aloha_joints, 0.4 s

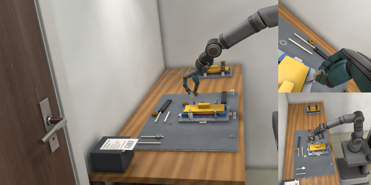R joints 5 3 -3 116 -12 25 17, 500 -61 866, 1 0 -100, 96 -27 1, 10, tips 13 27 104, 18 50 105, 3 50 105. Torso joints 389. Base. Camera 285 1287 1338, 30 -90 -31, -95 -27 -14
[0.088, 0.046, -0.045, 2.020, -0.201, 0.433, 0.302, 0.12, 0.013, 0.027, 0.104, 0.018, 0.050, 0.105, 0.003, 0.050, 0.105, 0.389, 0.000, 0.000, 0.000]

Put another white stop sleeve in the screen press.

[0.101, 0.046, -0.060, 2.022, -0.212, 0.435, 0.316, 0.00, 0.014, 0.038, 0.101, 0.017, 0.042, 0.103, 0.003, 0.046, 0.103, 0.389, 0.000, 0.000, 0.000]
